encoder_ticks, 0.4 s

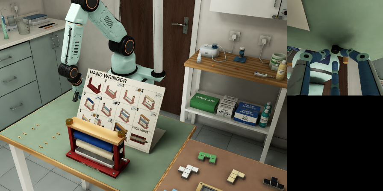R joints 10 29 127 -8 50 102, 230 -73 50, -54 -2 -84, -21 -96 16, 34, tips 0 -25 146, 21 13 146, -22 12 147. Torso joints 301. Base. Camera 1246 833 816, -76 -41 -50, -48 88 1
2161,2383,3495,1962,2613,3203,34,0,-25,146,21,13,146,-22,12,147,301,0,0,2048

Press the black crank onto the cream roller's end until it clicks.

2165,2415,3524,1951,2551,3213,34,0,-25,147,21,13,146,-22,12,147,301,0,0,2048
